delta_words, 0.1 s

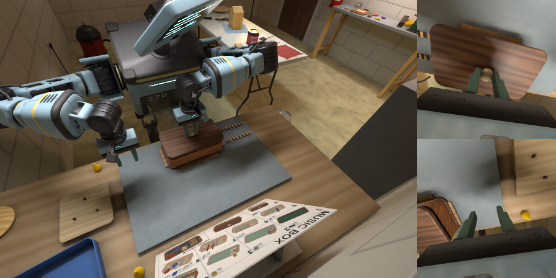R -266 561 375, -1 100 1, -90 0 -44, 45. L -50 558 514, 0 100 0, -90 1 -44, 27. Base. Camera 681, 3 76 65, 100 -3 0

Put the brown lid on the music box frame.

R right 0 L down 2 close 27
